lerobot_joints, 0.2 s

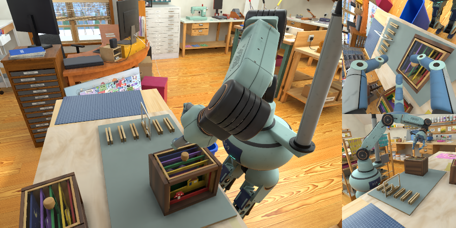R joints -44 34 68 144 -109 138, 420 223 1163, -4 -73 -68, 4 68 -73, 56, tips 0 -36 147, 31 18 147, -31 18 147. Torso joints 289. Base. Camera 635 644 1501, -32 -80 -52, -93 36 2
{"j1.pos": -43.8, "j2.pos": 34.3, "j3.pos": 67.8, "j4.pos": 143.8, "j5.pos": -108.9, "j6.pos": 138.1, "grip.pos": 39, "thumb_x.pos": 0.0, "thumb_y.pos": -35.8, "thumb_z.pos": 146.8, "index_x.pos": 31.1, "index_y.pos": 18.4, "index_z.pos": 146.9, "middle_x.pos": -30.7, "middle_y.pos": 18.2, "middle_z.pos": 146.5, "t1.pos": 288.7, "forward.pos": 0.0, "left.pos": 0.0, "turn_left.pos": 0.0}

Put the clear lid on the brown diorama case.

{"done": true}
